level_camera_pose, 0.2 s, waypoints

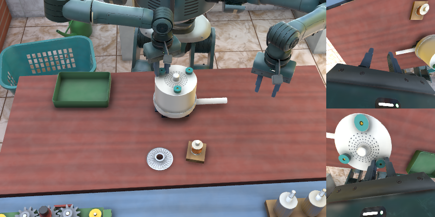R 5 878 865, 0 100 0, -91 0 -41, 25. L 321 826 737, 1 100 0, -92 1 39, 40. Base. Camera 1053, 1 78 62, 100 -1 0
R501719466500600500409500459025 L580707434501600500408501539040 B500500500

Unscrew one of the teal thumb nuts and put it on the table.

R501720467500600501439500421016
